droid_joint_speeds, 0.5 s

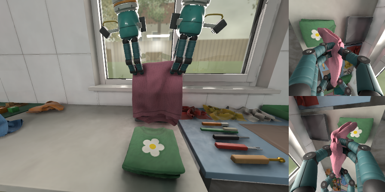R joints 96 47 -59 98 81 -91 -110, 526 -64 1084, 34 12 -93, -94 1 -34, 2, tips 0 -9 143, 12 10 145, -12 11 145. L joints 101 49 -66 96 -95 85 68, 532 58 1083, 34 -13 -93, 94 -2 34, 2, tips 0 8 143, 12 -11 145, -12 -11 145. Torso joints 478. Base. Head 5 15. Camera 201 8 1081, 96 9 -26, 9 -100 0

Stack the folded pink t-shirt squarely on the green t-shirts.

[-0.01, -0.10, -0.02, -0.30, 0.00, 0.05, -0.21, 1.00, 0.000, 0.000, 0.000, 0.000, 0.000, 0.000, 0.000, 0.000, 0.000, -0.02, -0.11, -0.02, -0.31, 0.02, -0.02, -0.20, 1.00, 0.000, 0.000, 0.000, 0.000, 0.000, 0.000, 0.000, 0.000, 0.000, 0.000, 0.000, 0.000, 0.000, 0.00, 0.00]
